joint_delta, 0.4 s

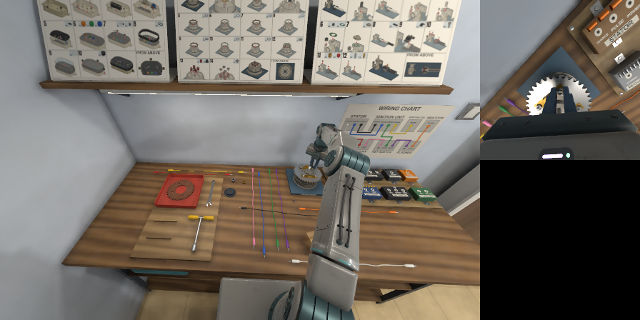R joints 25 66 17 46 -17 70 -154, 723 -227 106, 0 -1 -100, -61 -79 0, 12. Torso joints 591. Base. Head 2 41. Camera 8 153 760, 75 3 -66, 4 -100 0

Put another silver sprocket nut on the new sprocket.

R489501471498528497659488 B500500500
